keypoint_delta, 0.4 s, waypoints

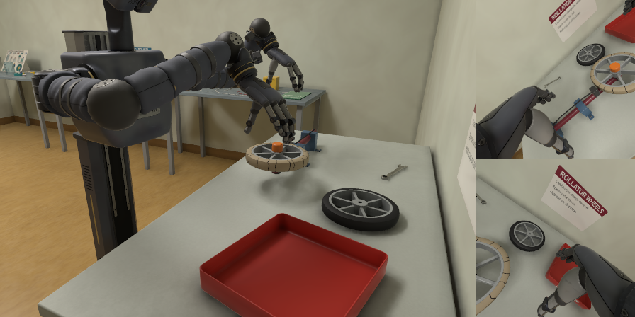R 74 220 780, 0 100 0, 83 0 -55, 96, tips 15 -12 123, 21 106 124, 4 106 125, -13 107 122, -28 104 102. L 155 169 1195, 0 100 0, -83 0 56, 96, tips 15 12 123, 21 -106 124, 4 -106 125, -13 -107 122, -28 -104 102. Base. Camera 434, 0 35 94, 100 0 0

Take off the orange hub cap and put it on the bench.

R501499500499501500499501500 L499500501501500500501500500 B500500390
